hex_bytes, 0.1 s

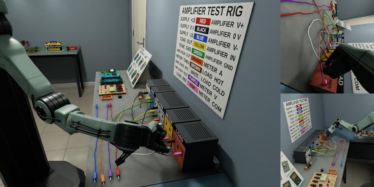R 101 491 518, 69 71 10, -13 -1 99, 0, tips 18 43 148, 22 68 150, 8 54 75, -14 52 67. Base. Camera 576, 0 44 90, 100 -1 0

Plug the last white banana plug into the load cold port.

800800800800800800FEB7FD7F28077FF80D806800800800800800800800800800
